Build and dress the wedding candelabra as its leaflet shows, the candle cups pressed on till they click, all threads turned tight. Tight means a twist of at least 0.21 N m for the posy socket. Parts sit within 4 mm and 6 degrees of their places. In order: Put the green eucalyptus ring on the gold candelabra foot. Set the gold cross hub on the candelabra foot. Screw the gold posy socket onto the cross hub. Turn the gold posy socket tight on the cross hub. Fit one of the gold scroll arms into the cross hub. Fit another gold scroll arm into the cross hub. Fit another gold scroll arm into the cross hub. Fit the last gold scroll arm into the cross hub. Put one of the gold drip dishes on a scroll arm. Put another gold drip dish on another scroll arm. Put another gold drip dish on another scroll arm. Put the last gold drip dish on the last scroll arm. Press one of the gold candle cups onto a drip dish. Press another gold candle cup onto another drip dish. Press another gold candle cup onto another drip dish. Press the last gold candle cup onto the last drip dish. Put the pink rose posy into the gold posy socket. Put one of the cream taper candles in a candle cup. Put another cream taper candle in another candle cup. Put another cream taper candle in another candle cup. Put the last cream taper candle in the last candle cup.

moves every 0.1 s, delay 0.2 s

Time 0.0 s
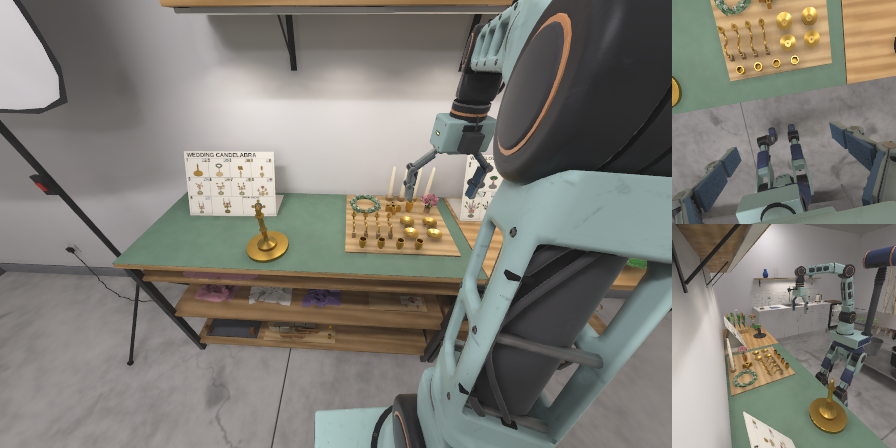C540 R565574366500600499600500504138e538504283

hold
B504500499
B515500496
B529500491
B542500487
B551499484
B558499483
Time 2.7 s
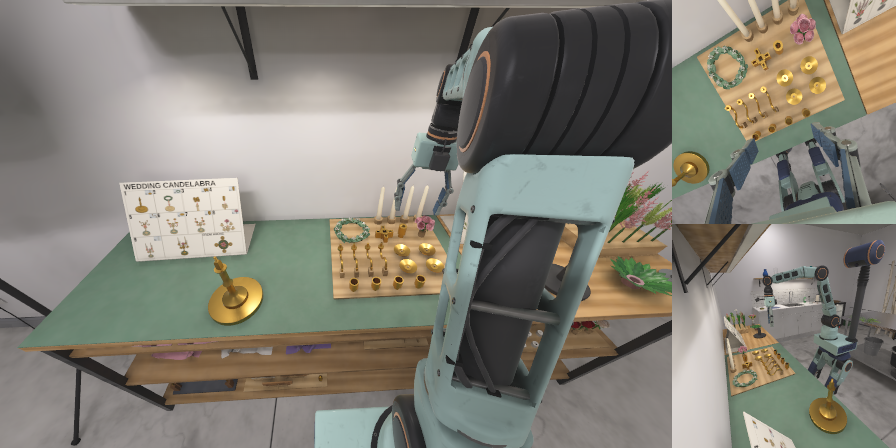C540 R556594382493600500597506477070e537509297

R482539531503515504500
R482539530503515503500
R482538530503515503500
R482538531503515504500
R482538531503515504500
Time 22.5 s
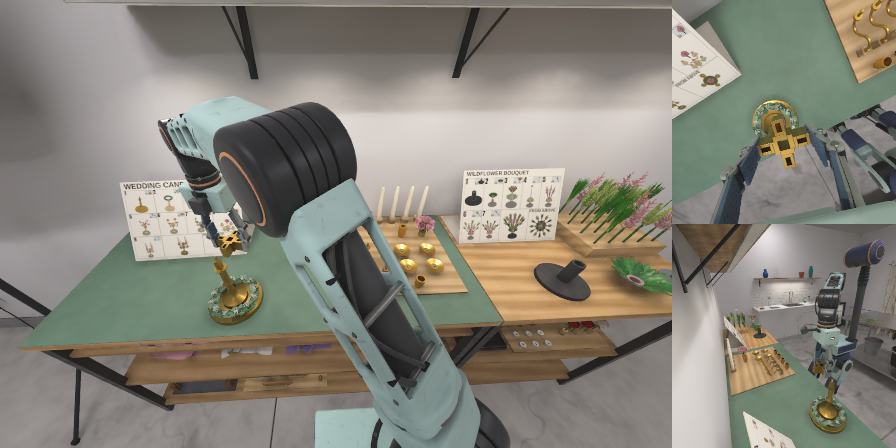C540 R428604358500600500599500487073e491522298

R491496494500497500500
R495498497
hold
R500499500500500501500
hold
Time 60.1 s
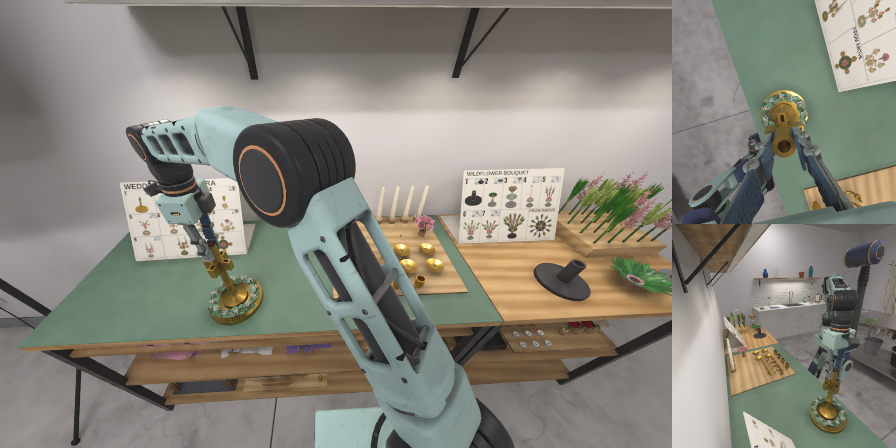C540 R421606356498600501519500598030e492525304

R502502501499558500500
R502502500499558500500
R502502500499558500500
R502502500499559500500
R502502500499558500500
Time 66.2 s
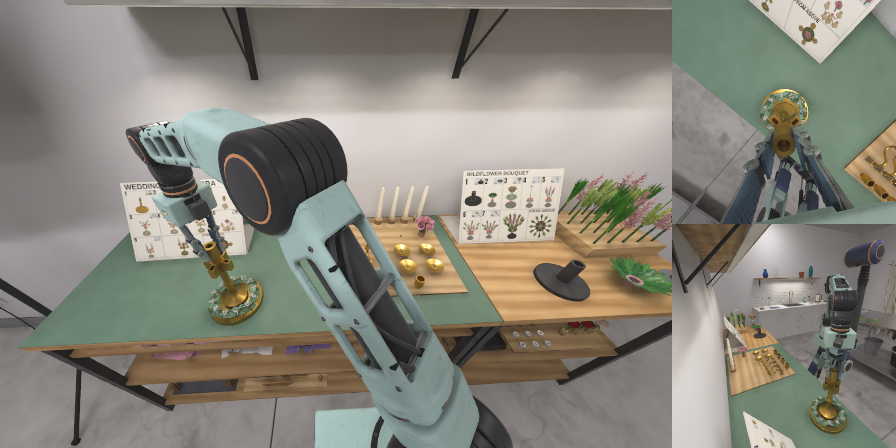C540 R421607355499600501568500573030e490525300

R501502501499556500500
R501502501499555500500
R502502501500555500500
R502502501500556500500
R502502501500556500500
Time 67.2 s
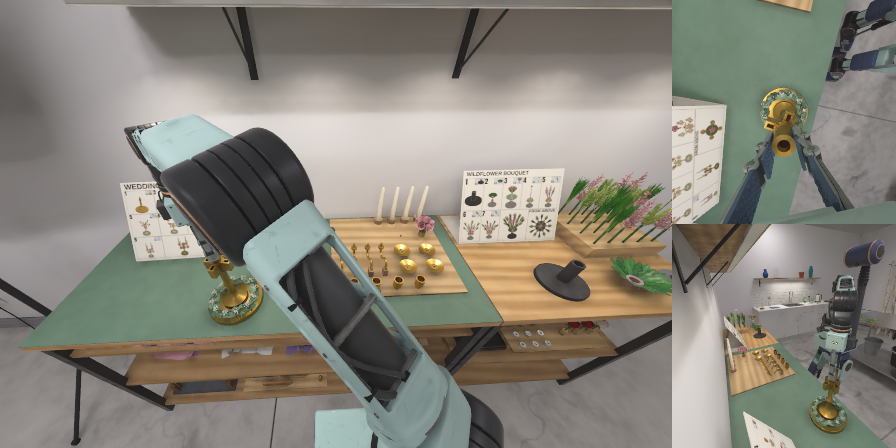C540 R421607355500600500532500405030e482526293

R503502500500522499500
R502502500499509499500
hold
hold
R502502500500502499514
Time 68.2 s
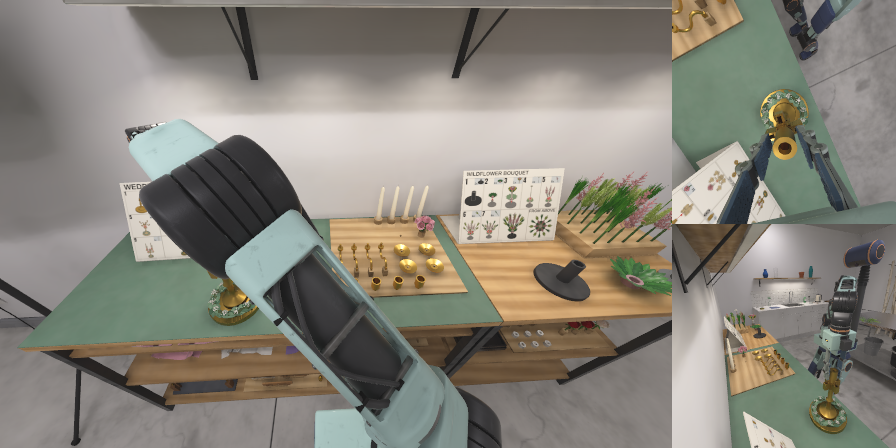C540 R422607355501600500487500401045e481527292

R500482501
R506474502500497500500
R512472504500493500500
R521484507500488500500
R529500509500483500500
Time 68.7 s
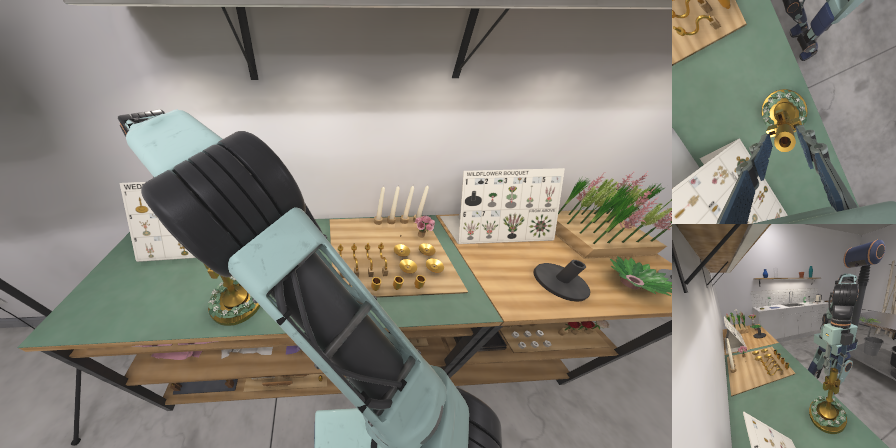C540 R423599356501600500490500401045e484525292

R532511510500481501500
R532514510500482501500
R531516510500482500500
R531517510500482500500
R532518510500482500500
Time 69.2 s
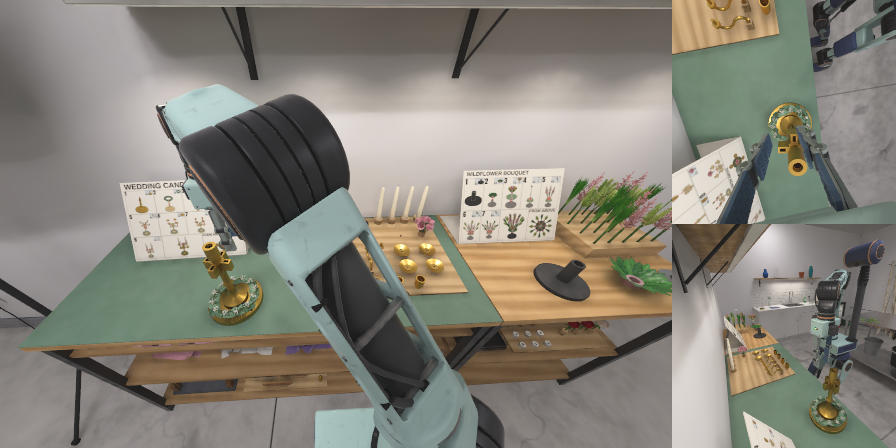C540 R441602361500600500525500403045e493518292

R532518510500482500500e510497503
R531519510500482500500
R531519510500482500500
R532519511500481500500
R532519511500481500500
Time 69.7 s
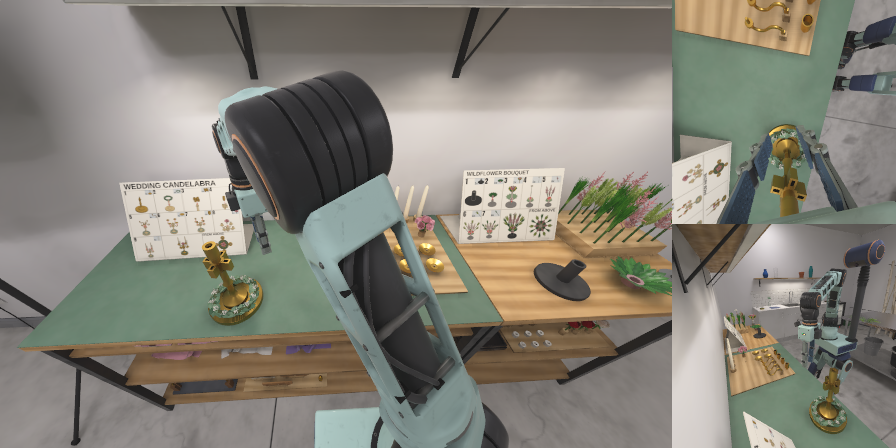C540 R456611366499600500553500415045e500516294

R531519510500482500500
R532520510500482500500
R532519510500482500500
R532519510500482500500
R531519510499482500500
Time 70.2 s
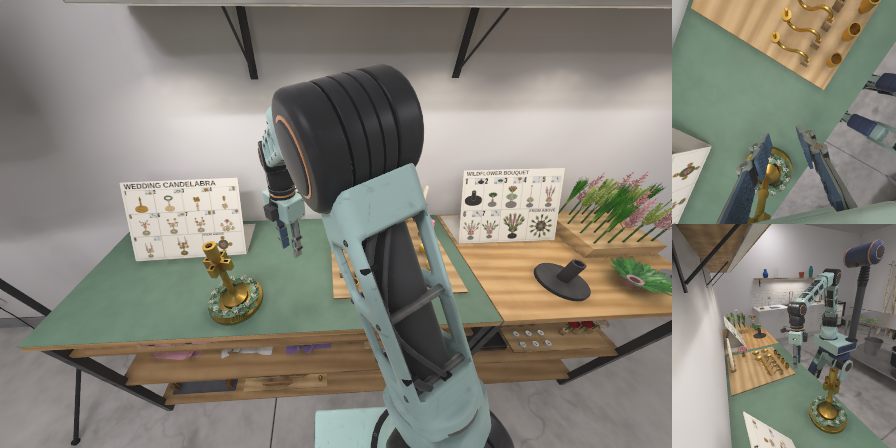C540 R474622372499600499579500439045e506516299

R531520510499482500500
R532520510500482500500
R531519509500482500500
R532519510500481500500
R531519511500482500500
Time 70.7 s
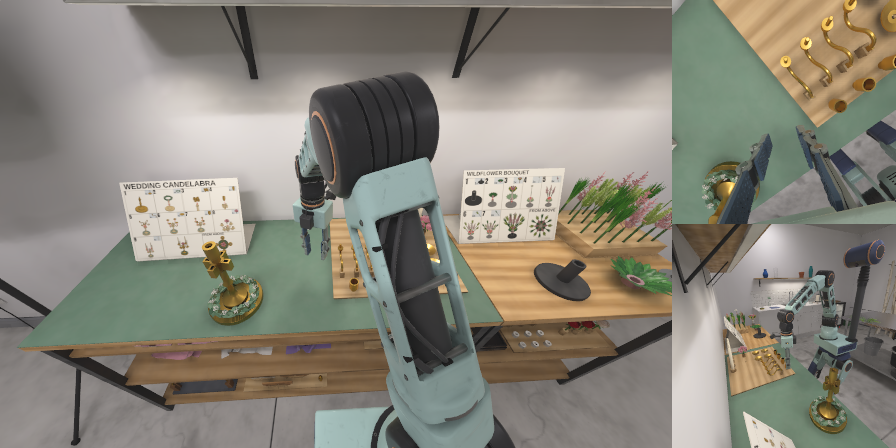C540 R493633377499600497596500473045e512518307

R529518509500484500500
R525515508500486500500
R518511505500489500500
R512507504500493500500
R506504502500496499500
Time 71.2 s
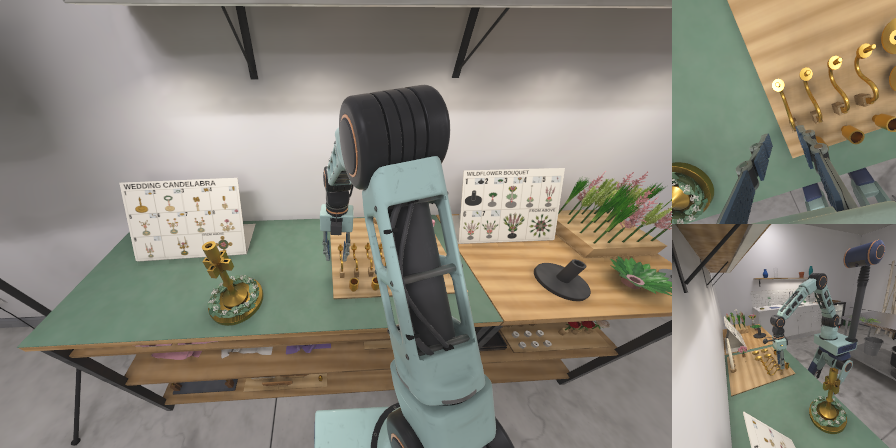C540 R506642382500600496600500500045e518521314

R503502501
hold
R501500500500500500500
hold
hold
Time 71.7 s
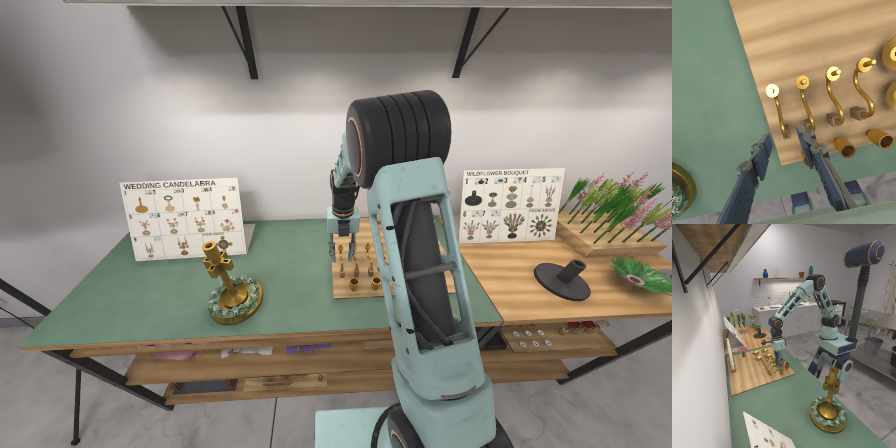C540 R509643383501600496600500505045e518522315

R499500500500500500481
hold
hold
hold
R500501500
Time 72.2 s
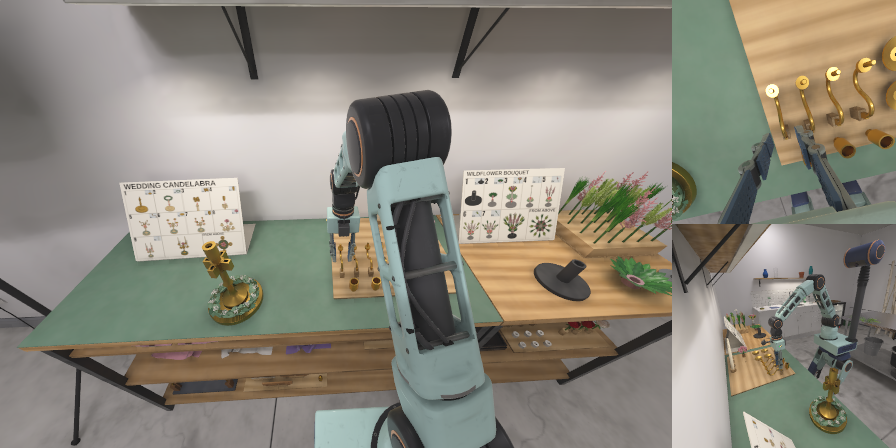C540 R509643383500600496600500505025e518522315

R501505500
R501510500
R500515500
R500516500
R500514500
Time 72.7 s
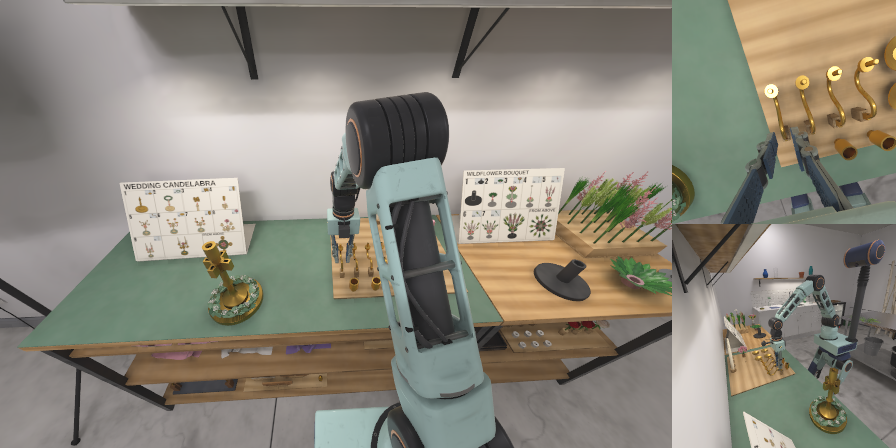C540 R509647383500600496600500505026e518523317

R500511500
R500506500
hold
hold
R500500500500500500475
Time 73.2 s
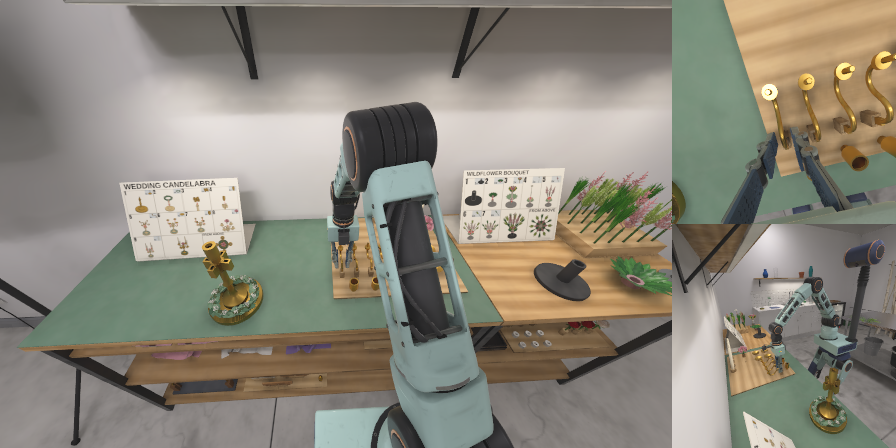C540 R509652383500600496600500505026e517525319

hold
hold
hold
hold
hold
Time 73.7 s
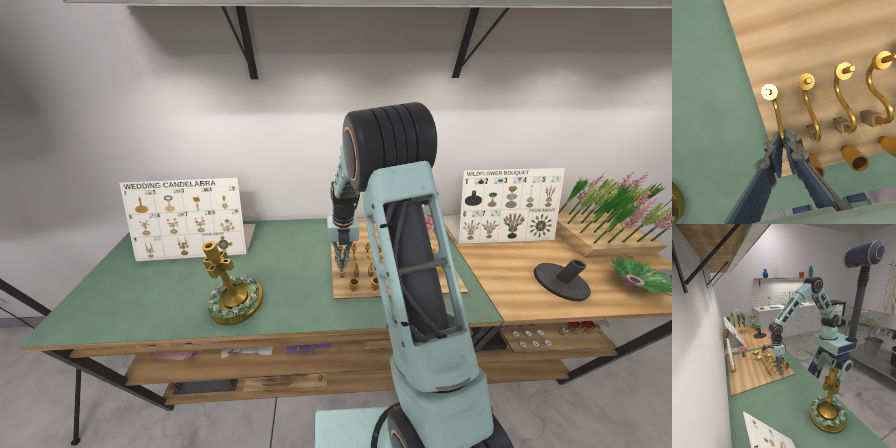C540 R509652383500600496600500505007e517525319

R500498500
R500491500
R500482500
R498476500
R493473499
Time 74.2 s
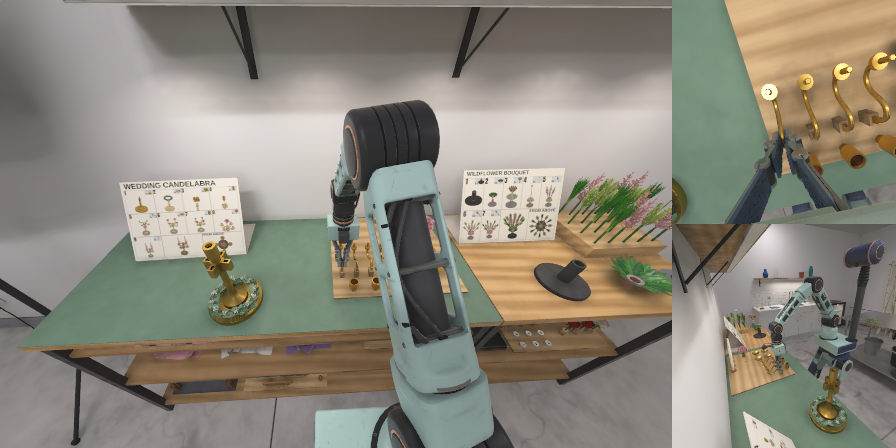C540 R509648383500600496600500505007e518524317

R479473496500501500500
R466473493501502500500
R457475491501502500500
R453476490500502500500
R451477491500502500500
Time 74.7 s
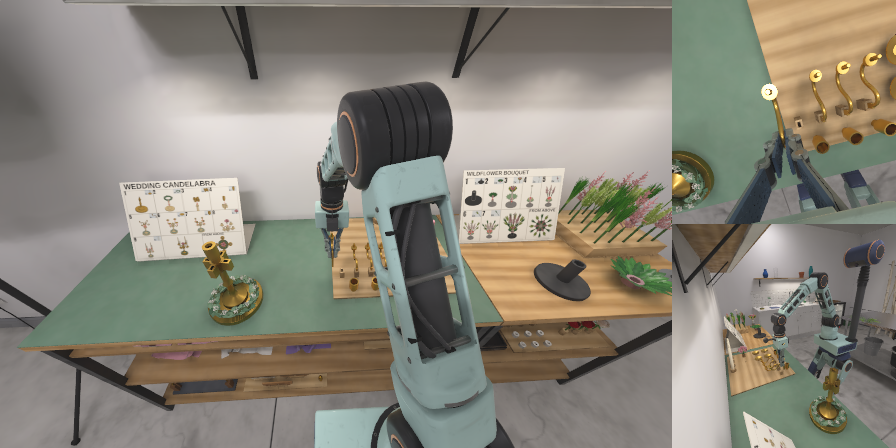C540 R493633379500600497600500502007e515519309

R452479491501502500500
R451479490501502501500
R452479490500502501500
R452479491500502501500
R451480490501502500500
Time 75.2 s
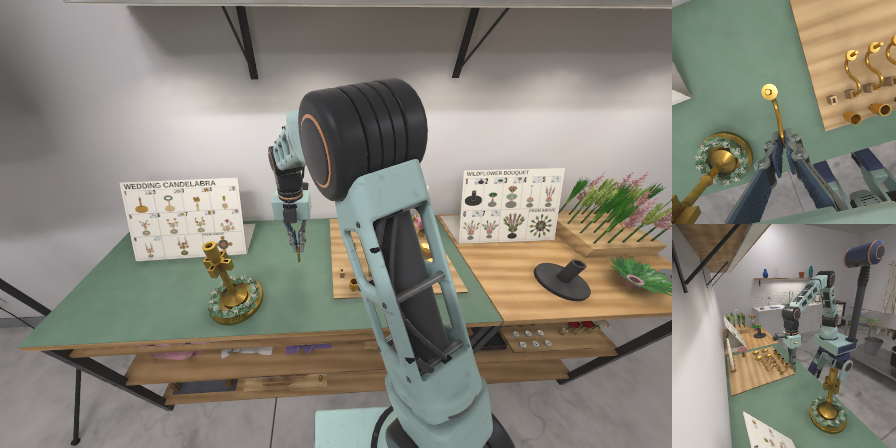C540 R469622375500600498600500499007e506518304

R451479490501502500500
R451479490501502501500
R452480490500502501500
R452479490500502501500
R456481491501502500500
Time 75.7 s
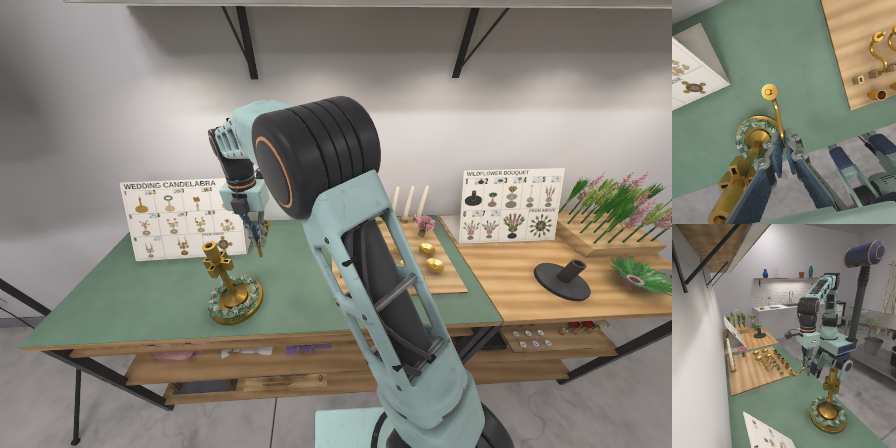C540 R440609369500600499600500494007e496522303

R461483492501502500500
R471488495
R481492497
R489495498
R495497498
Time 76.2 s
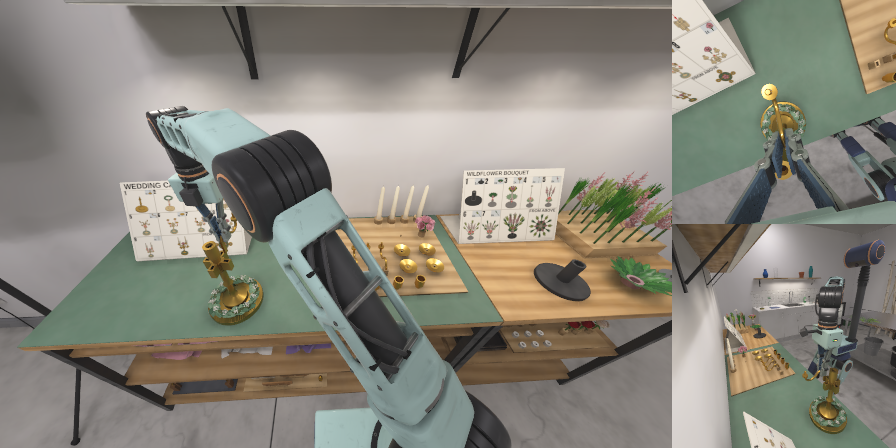C540 R423602366501600500600499492007e486530304

R498499500
hold
hold
hold
R499504500501501500500
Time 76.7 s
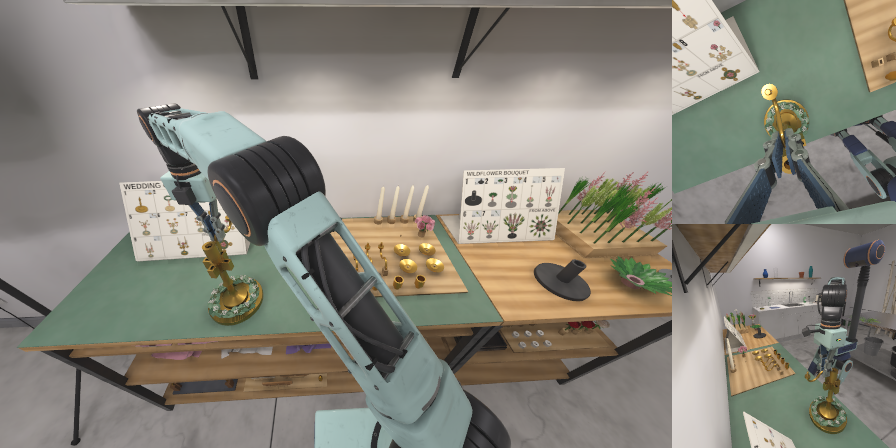C540 R423602366500600500600500492007e485531304

R498508499501501499500
R499509499
R500508500
hold
hold
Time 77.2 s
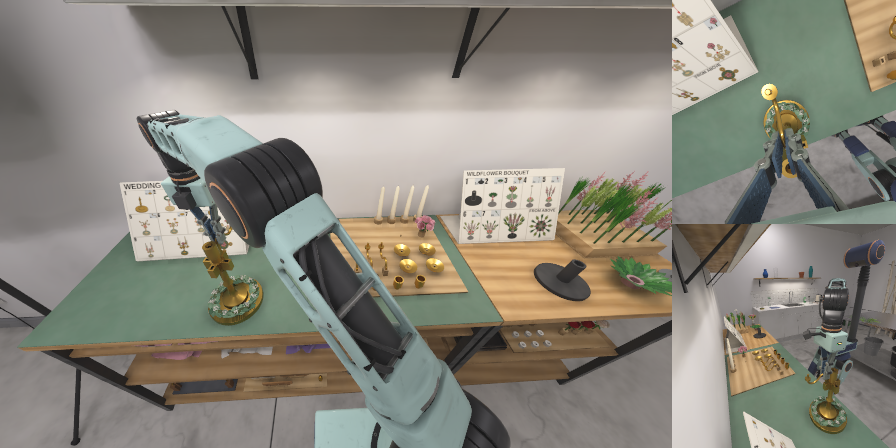C540 R422606366501600501600499491007e485531304

hold
R500506500
R500512500
R500514500
R500511500
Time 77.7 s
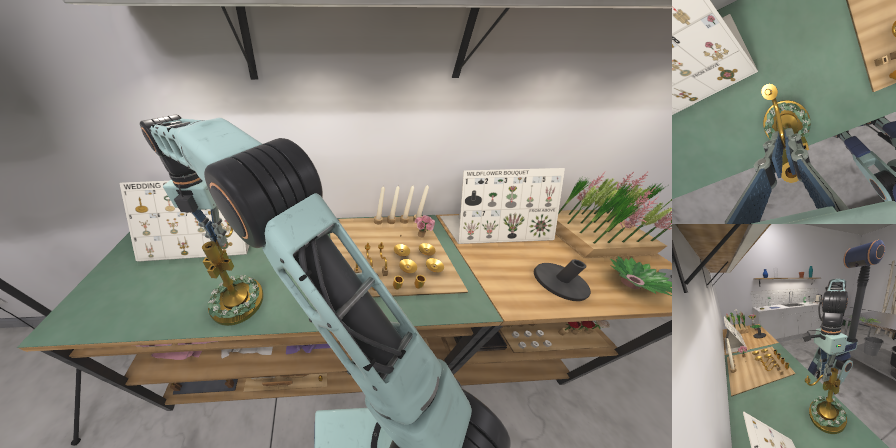C540 R422609366501600501600499491007e484531304

R500506500
R500503500
hold
hold
R500503500500501499519
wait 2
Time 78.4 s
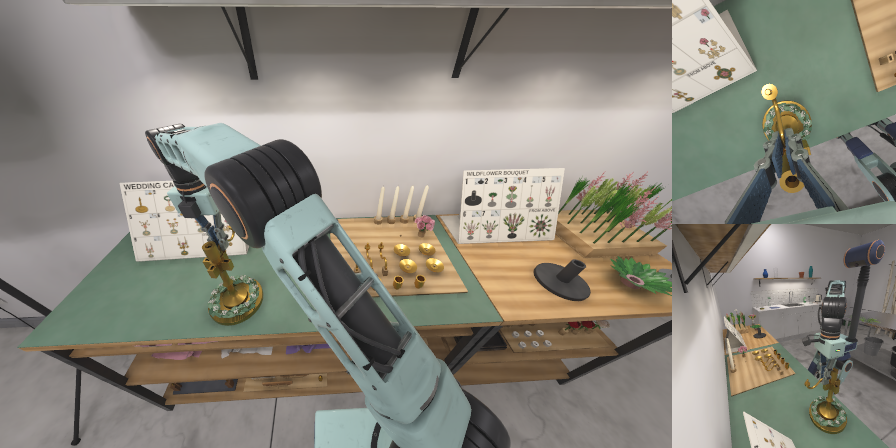C540 R422611366501600501600499491008e484532305

hold
hold
hold
R500495500
R500487500
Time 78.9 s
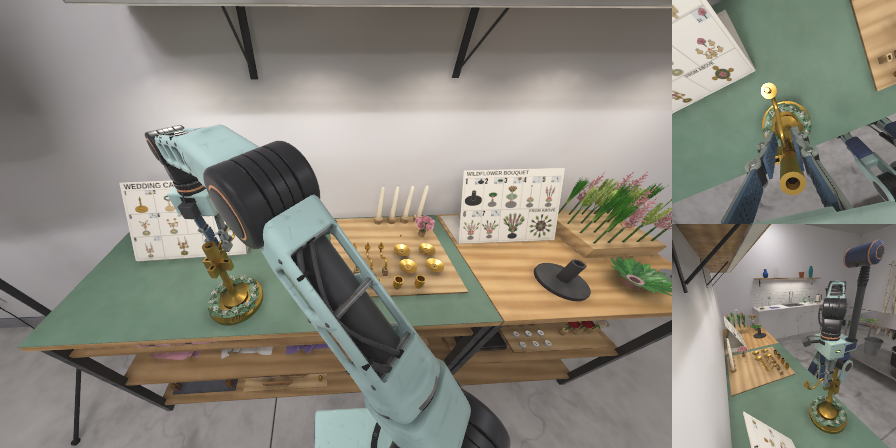C540 R422612366502600501600498490026e484532304

R507481501
R519479503500499500500
R532486506500498500500e518482493
R542501508499498500500e522480493
R547513509499498500500
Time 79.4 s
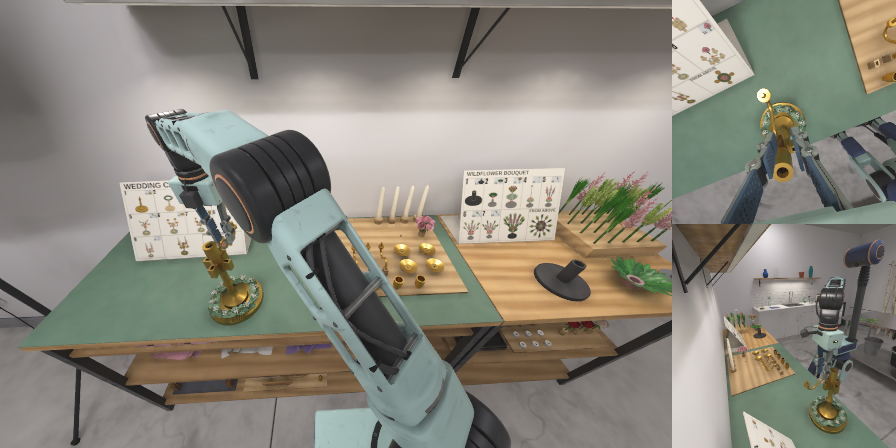C540 R430603367502600501600499492026e489527303

R548518509499498500500
R547519508499498500500
R547520508
R546521509499498500500
R547521509
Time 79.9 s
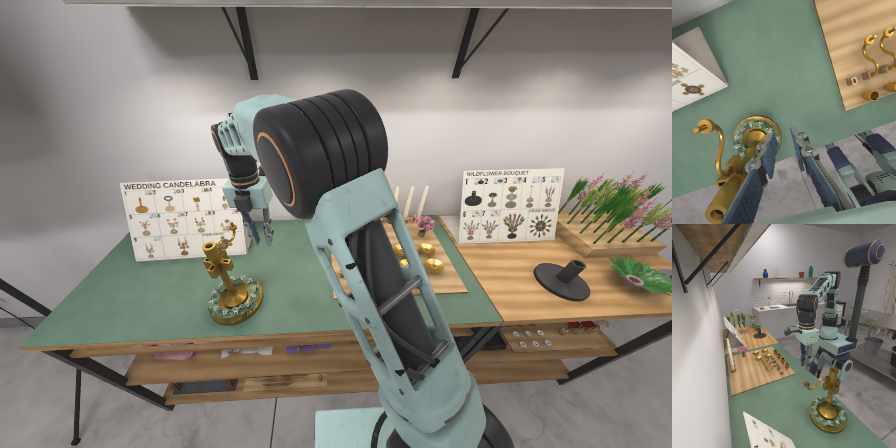C540 R458614372501600499600499496026e501519301

R546521508500498500500
R546521508500498500500
R546521509499498499500
R546521509499498499500
R546521508
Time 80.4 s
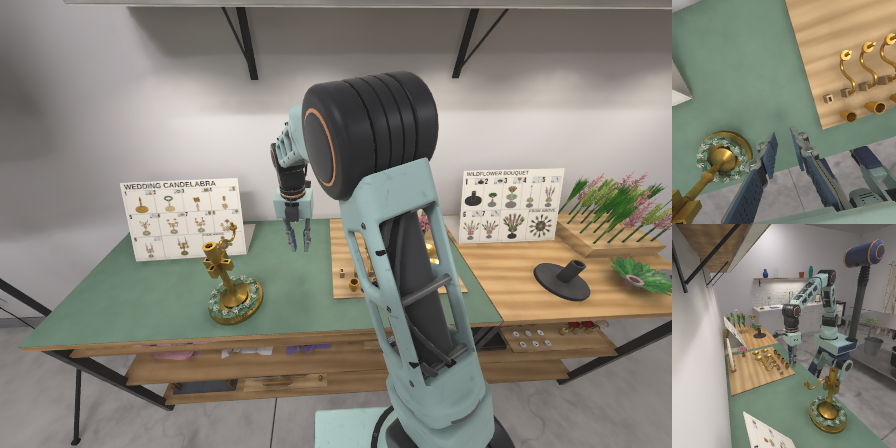C540 R484626377501600498600499500026e510517304

R546521508500499500500
R546522508500498500500
R547522509499498500500
R544520508499498500500
R540518507
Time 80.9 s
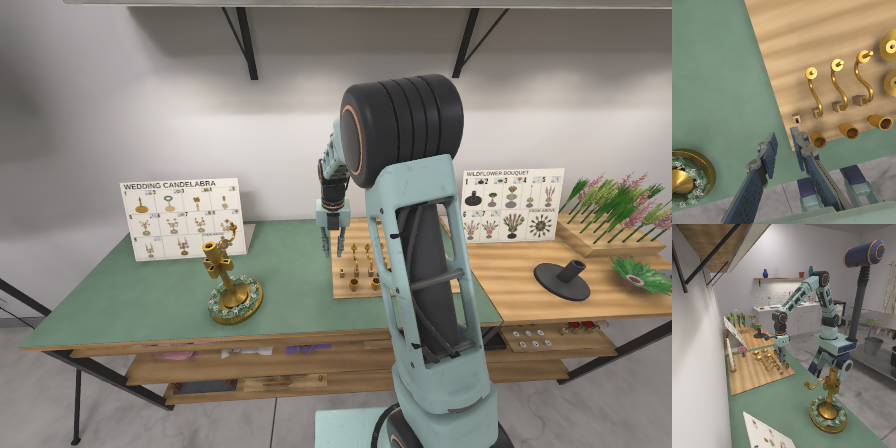C540 R509638381500600496600500503026e518518310

R531514505500499499500
R521509504
R512505503
R506503501
R503502500
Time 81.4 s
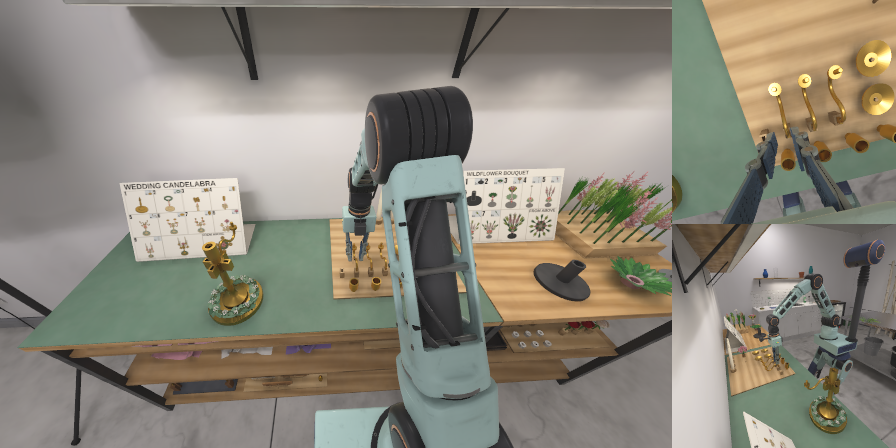C540 R521643383500600496600500504026e524521315

R501500500500499500500
hold
hold
R500500500
R500503500
R499508500
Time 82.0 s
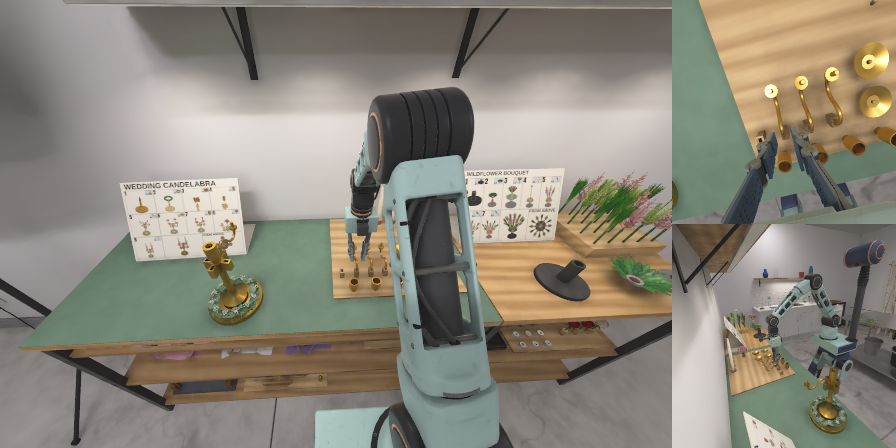C540 R522644383500600496600500505026e524521316

R499513500
R499516500
R499516500
R499513500
R500508500
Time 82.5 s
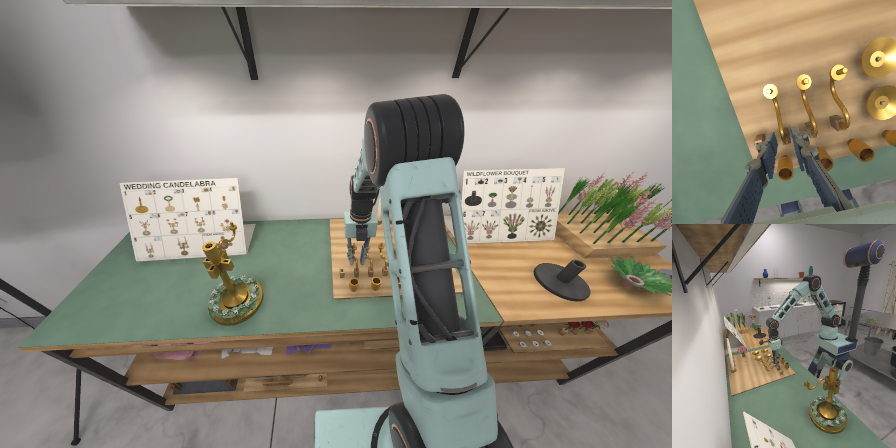C540 R522651383500600496600500505026e523524319

R500503500
hold
hold
hold
R500500500500500500474
hold
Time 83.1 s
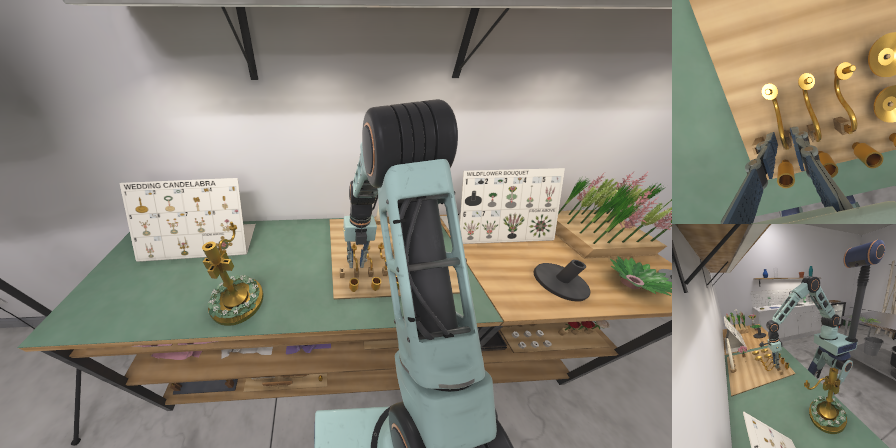C540 R522652383500600496600500505026e523525320

hold
hold
hold
hold
R500495500
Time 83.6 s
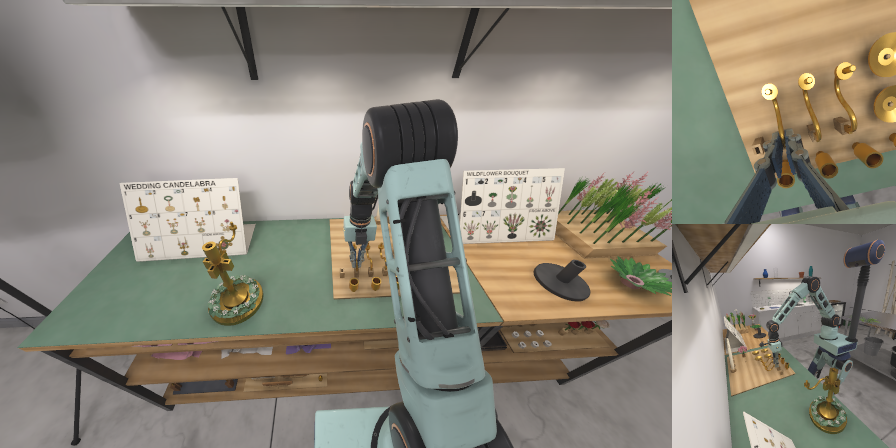C540 R522652383500600496600500505007e523525320

R500486500
R500477500
R500472500
R497467500500499500500
R491459499500497500500
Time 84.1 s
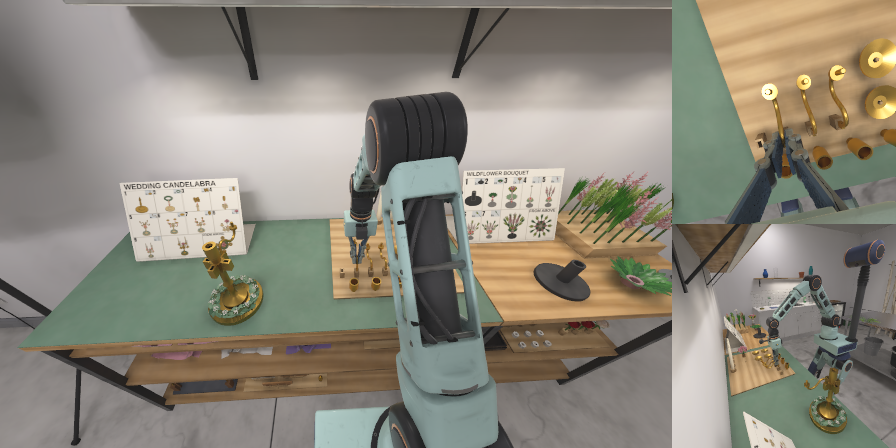C540 R522642383500600496600500505007e524521316

R483455498500494500500
R474456497500490500500
R465461496500487500500
R459466496500485500500
R455472495500484500500
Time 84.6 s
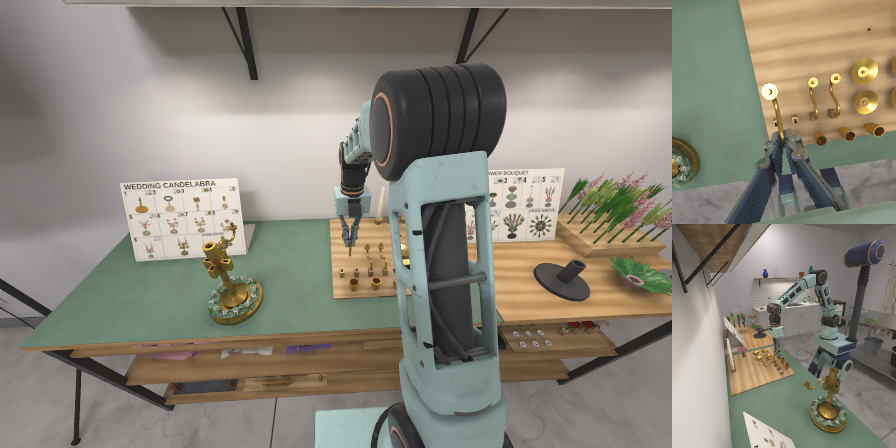C540 R508619382501600497597500523007e523514305

R453476495500483500500
R450478495500482500500e485502496
R449481495501482501500e484503498
R448483494501481501500
R450483494500481501500
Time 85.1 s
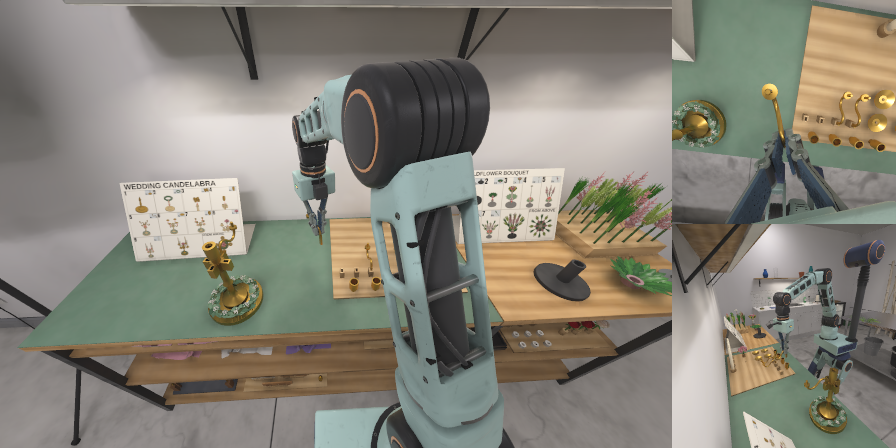C540 R482607379502600498585499553007e516514303

R449482494500481501500
R449483495501482501500
R449483494501482501500
R450483494500482501500
R449483494500481501500
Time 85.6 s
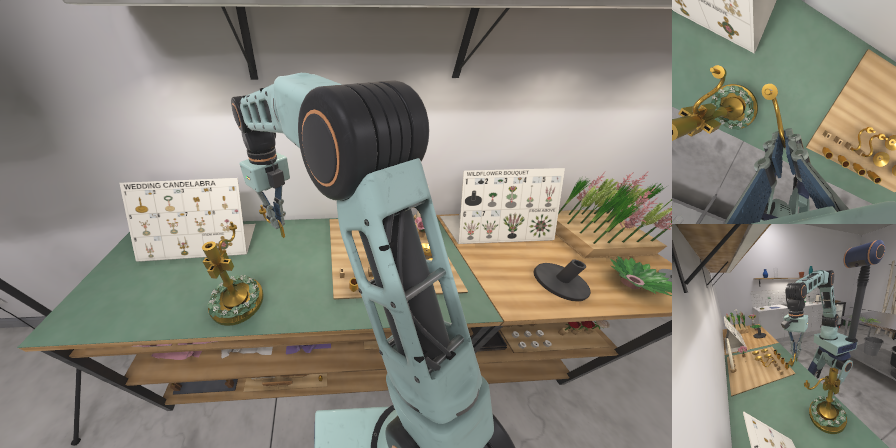C540 R454597376502600499561500579007e506519306

R449484494501481501500
R449485493501481501500
R449489490500481501500
R452497485500482501500
R454505479500483501500
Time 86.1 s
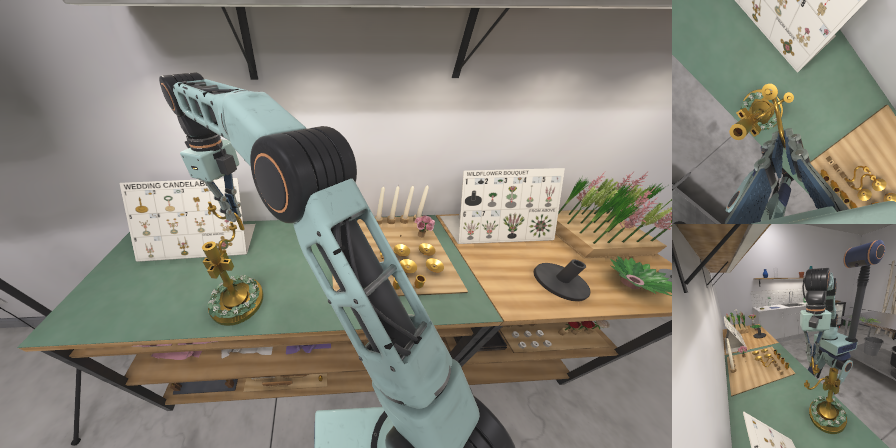C540 R426590371501600499529500596007e490533312

R462514475500486501500
R475523473500490501500
R488525476500494501500
R496518483501497501500
R499511490500499501500
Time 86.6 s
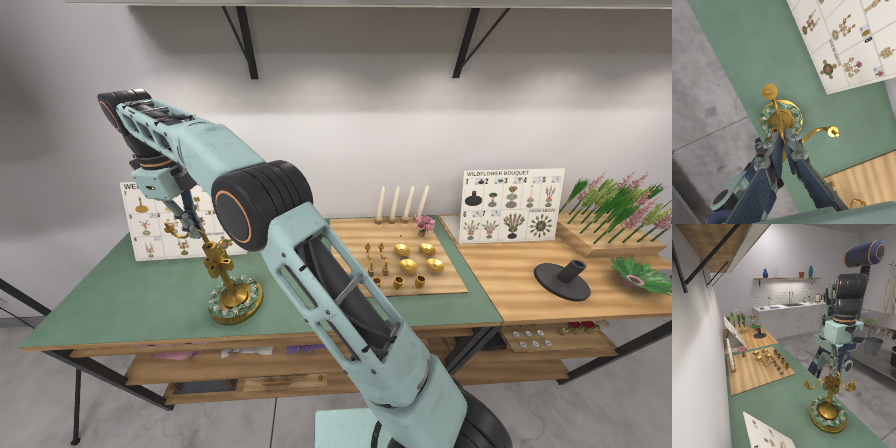C540 R411599359500600500509500600007e482537308

R501507494
R501503498
hold
hold
R499505499
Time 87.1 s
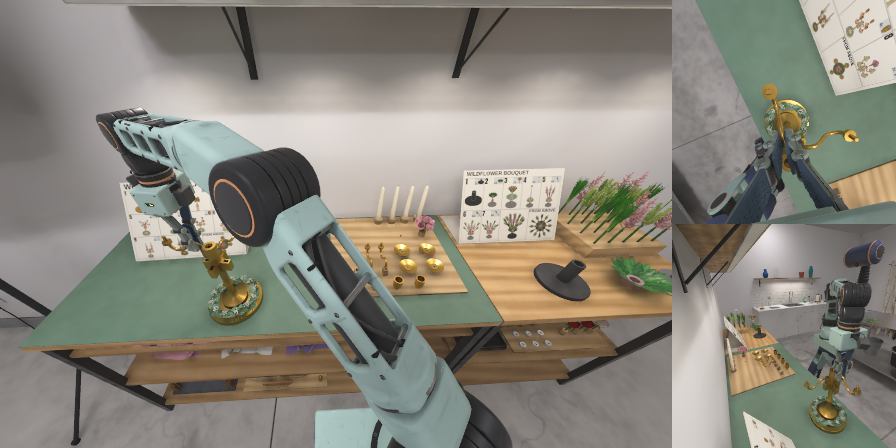C540 R411602357500600500509500600007e484533306

R499510498
R499510499
R500507500
R500504500
hold
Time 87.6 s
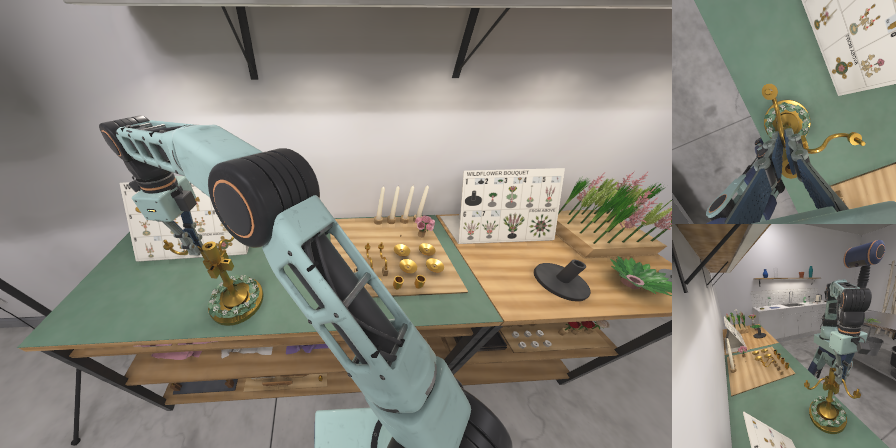C540 R411606356500600500509500600007e484534306

hold
R500506500
R500512500
R500514500
R500511500
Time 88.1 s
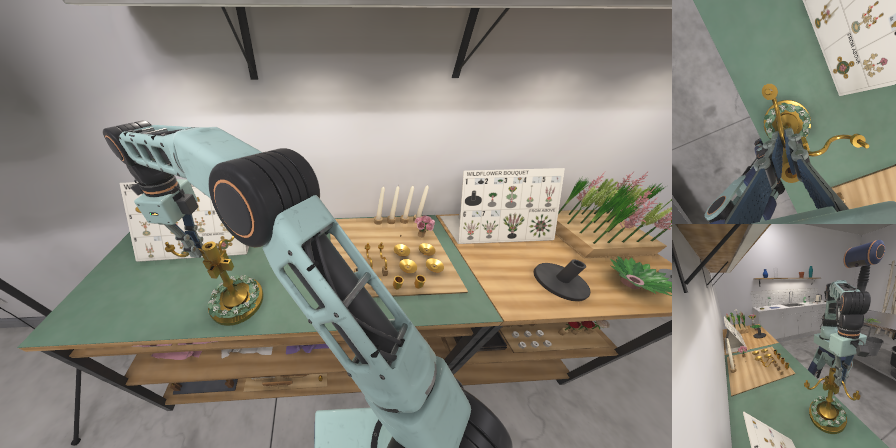C540 R411610356500600500509500600007e484534307

R500506500
hold
hold
R500504500500500500519
hold
hold
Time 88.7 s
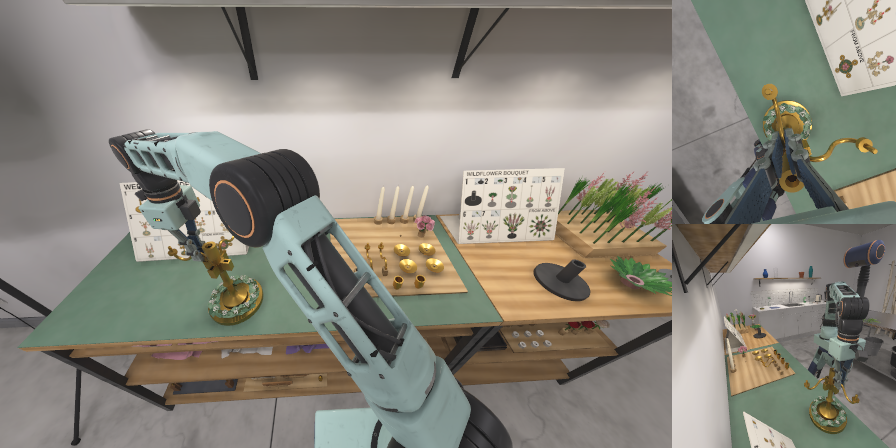C540 R411612356500600500509500600012e483534307

hold
hold
hold
R500495500
R500485500
R502472500
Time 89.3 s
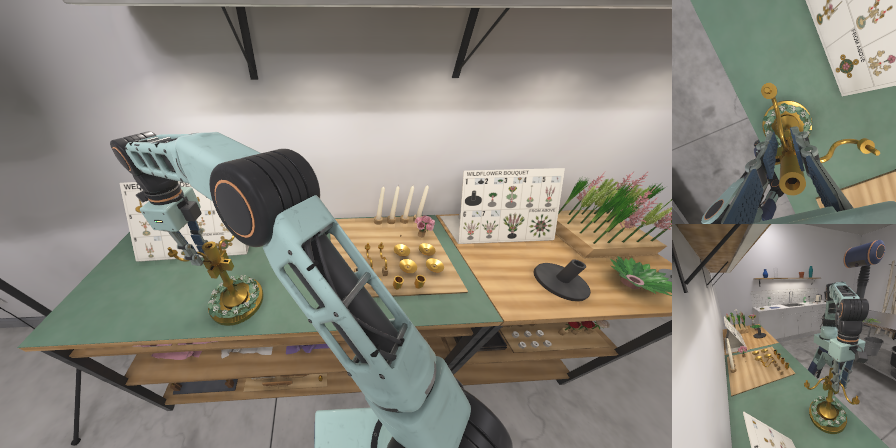C540 R411611356500600500509500600026e484534307

R507461501500502500500
R519461504500506500500
R536471508500512499500
R548487511499516499500
R551503512499517499500
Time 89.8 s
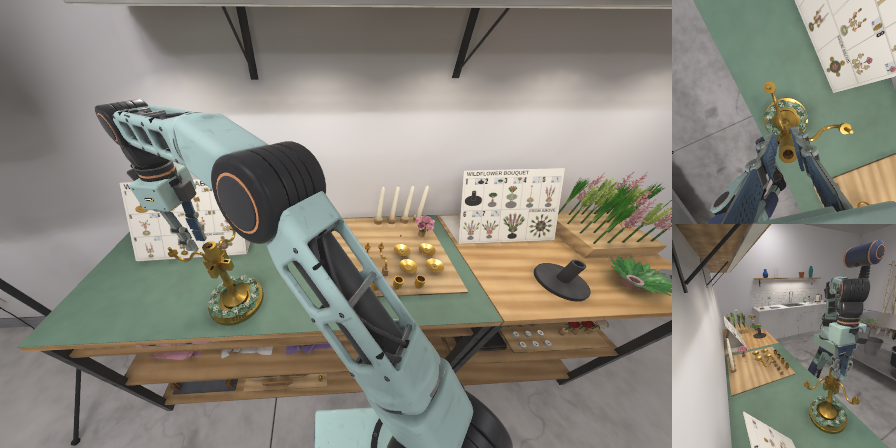C540 R420594358500600501518499598026e490527305

R551514512500517499500
R550520511500516499500
R550522511499516499500
R549523512499517499500
R548523512500516499500
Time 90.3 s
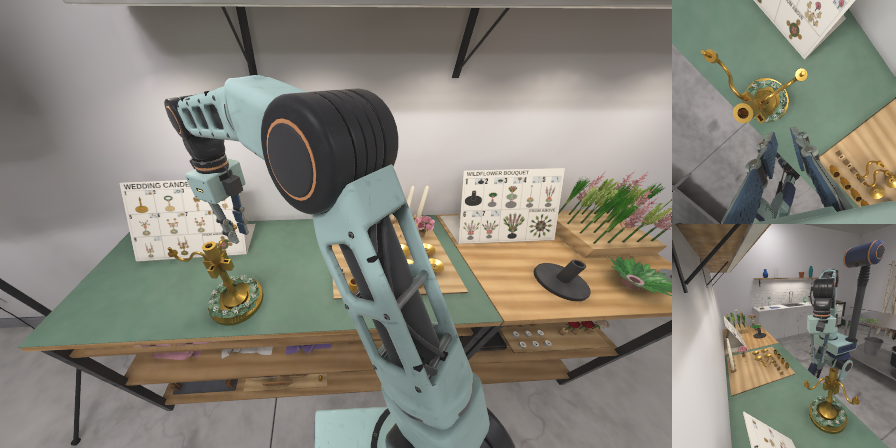C540 R445600364501600500545500589026e505517301

R548523511500516499500
R549523511500516499500
R549523511500516500500
R549524511499517500500
R549523512499517499500e507500504
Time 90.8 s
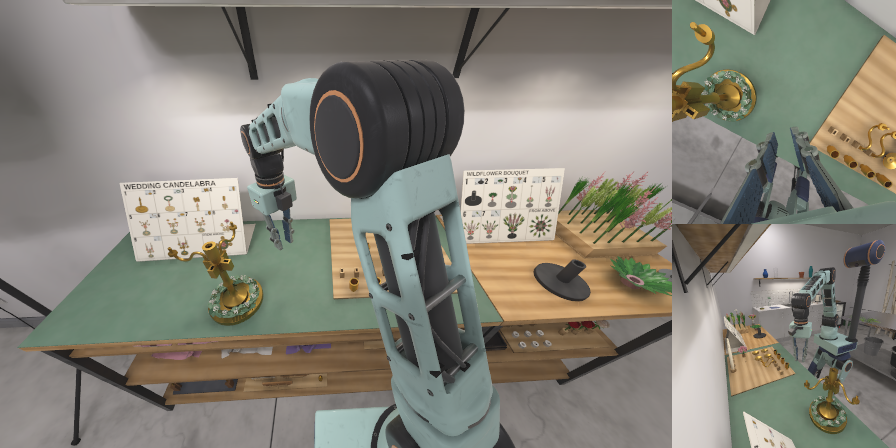C540 R474614370501600499573500569026e514513300

R549523512500516499500
R549524511500516499500
R550524511500516499500
R549523512500516499500
R550523511500516500500
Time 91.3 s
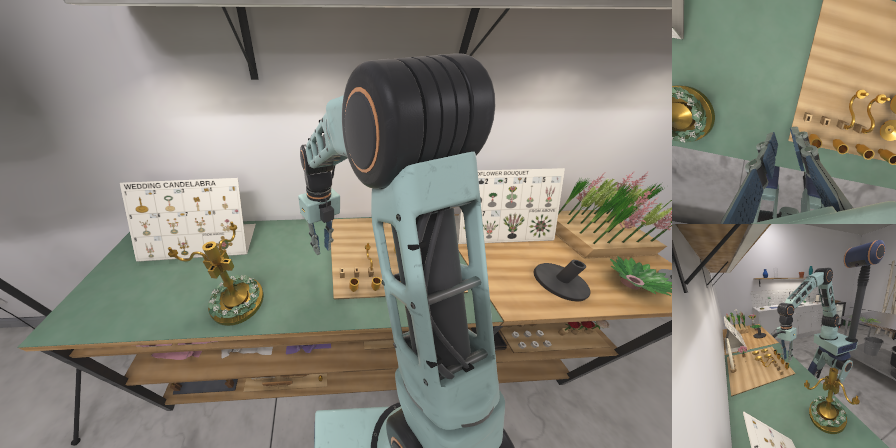C540 R498626376501600498589500546026e519514304

R548523511500516500500
R547523510499516499500
R544521510499515499500
R536517508500512500500
R526512506501508500500
